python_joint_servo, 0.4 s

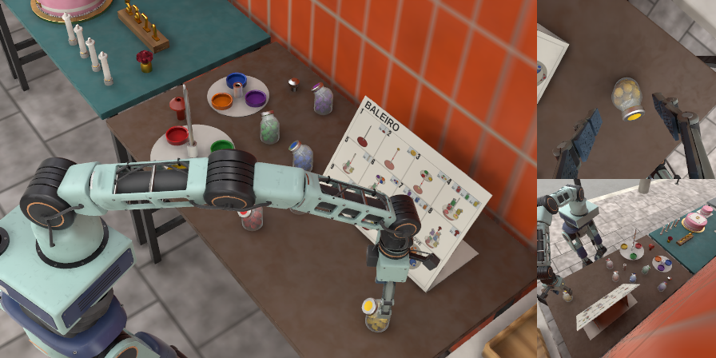R joints 66 69 20 53 -21 62 10, 386 -560 122, 0 0 -100, -85 -52 0, 80. Torso joints 406. Base. Camera -441 -831 1463, 54 38 -75, 57 -82 0
arm.servo_j([1.154, 1.199, 0.344, 0.920, -0.364, 1.077, 0.175])
arm.gripper.move(0.080)
torso.move(0.406)
base.move(0.000, 0.000, 0.000)

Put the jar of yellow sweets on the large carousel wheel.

arm.servo_j([1.149, 1.296, 0.336, 0.890, -0.381, 1.005, 0.174])
